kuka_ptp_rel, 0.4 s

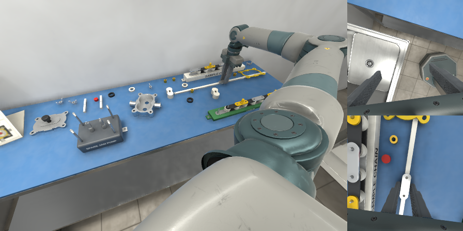R joints 68 92 -76 78 -88 82 -79, 409 -782 21, 0 0 -100, -91 42 0, 26. L joints -9 120 23 108 122 -91 27, 451 473 306, 0 0 -100, 0 -100 0, 128. Torso joints 689. Base. Head -44 49. Camera 109 -55 531, 46 -45 -76, -70 -72 0

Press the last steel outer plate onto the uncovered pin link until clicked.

R: PTP_REL {A1 0.02, A2 -0.08, A3 0.08, A4 -0.28, A5 0.06, A6 0.25, A7 -0.10}
R: GRIP(0.4)
